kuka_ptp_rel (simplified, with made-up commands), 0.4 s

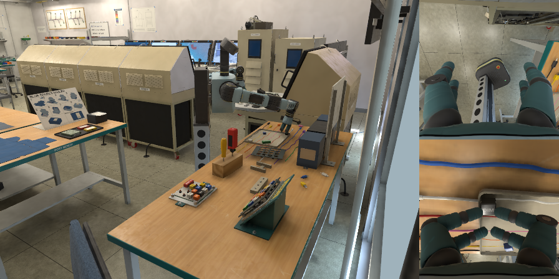R joints 77 6 -96 60 -85 79 -10, 488 16 14, -18 9 -98, -45 -90 0, 15, tips 19 -16 109, 19 15 109, -19 10 109, -19 -10 109. L joints 99 133 -82 136 -84 104 -27, 202 472 196, 0 0 -100, 86 -50 0, 112, tips 19 66 131, 19 -66 131, -19 -66 131, -19 66 131. Torso joints 654. Base. Camera -37 -1964 703, -1 94 -35, 100 0 -1

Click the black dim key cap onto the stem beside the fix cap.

R: PTP_REL {A1 -0.02, A2 0.22, A3 -0.03, A4 0.33, A5 -0.05, A6 -0.11, A7 0.61}
R: GRIP(0.0)
R: SET_thumb({thumb_x 0.0, thumb_y 3.0, thumb_z -2.2})
R: SET_index({index_x 0.0, index_y -4.3, index_z -3.5})
R: SET_middle({middle_x 0.0, middle_y -2.5, middle_z -2.9})
R: SET_ring({ring_x 0.0, ring_y 2.5, ring_z -2.9})
